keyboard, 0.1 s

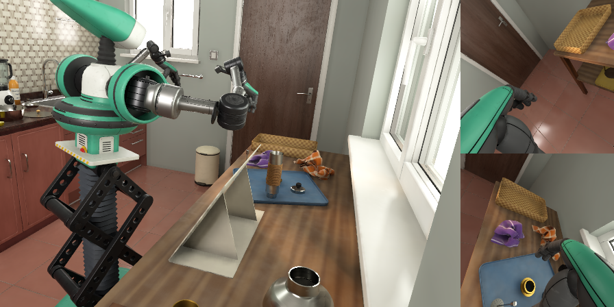R 79 267 1464, 0 100 0, 67 0 74, 93, tips 15 -8 124, 24 98 126, 6 102 125, -10 40 66, -22 39 60. L -304 230 1826, 0 100 0, -67 0 -74, 96, tips 15 12 123, 21 -106 124, 4 -106 125, -13 -107 122, -28 -104 102. Base. Camera 597, 2 30 95, 100 -7 0

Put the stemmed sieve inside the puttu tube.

R> d5 f19 s7 x23 thumb 0 4 0 index 0 -3 0 middle 0 -3 0
